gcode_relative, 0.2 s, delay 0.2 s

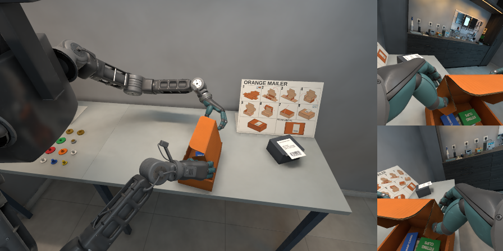R 552 -35 1024, 27 69 -67, 95 -30 6, 35, tips 14 22 124, 21 73 125, 4 72 125, -12 72 122. L 617 170 1028, -17 -72 -67, -95 29 -8, 34, tips 15 -22 124, 21 -71 125, 4 -72 125, -12 -72 121. Base. Camera 511 -482 1607, -1 75 -66, 100 0 -2

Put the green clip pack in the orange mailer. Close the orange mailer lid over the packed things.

T1 G91 G1 X-11.5 Y2.8 Z-16.7 A-0.5 B-1.9 C0.0 S34.2
T1 M100 (thumb) 1.1 0.7 0.0
T1 M100 (index) 0.2 -1.3 0.2
T2 G91 G1 X-10.7 Y4.7 Z-16.6 A-0.7 B-2.1 C0.1 S32.8
T2 M100 (thumb) -0.8 -3.7 -1.0
T2 M100 (ring) 0.0 4.6 0.1
